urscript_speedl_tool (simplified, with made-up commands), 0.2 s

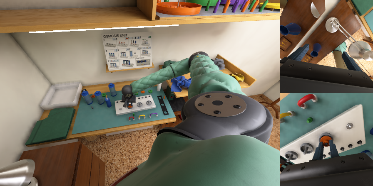R -86 754 574, 1 99 16, -100 0 3, 20. L -642 323 -114, 0 100 0, 73 0 68, 110. Base. Head -43 46. Camera 836, 0 73 69, 100 0 0

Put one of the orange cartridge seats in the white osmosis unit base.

right: speedl(in_tool([0.008, 0.002, 0.049, 0.00, 0.00, 0.00]), a=5)
right: rq_move(231)
left: speedl(in_tool([0.000, 0.000, 0.000, 0.00, 0.00, 0.00]), a=5)
left: rq_move(0)
set_base([0.000, 0.000, 0.00])
set_head([0.00, 0.00])
